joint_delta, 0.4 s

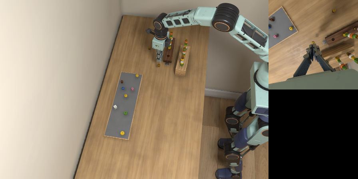R joints -3 48 -25 84 23 53 -14, 590 -131 112, 1 0 -100, -25 -97 0, 1. Torso joints 439. Base. Camera 483 1000 1468, 13 -55 -83, -98 -18 -3

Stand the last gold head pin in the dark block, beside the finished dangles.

R573495483521513493494499
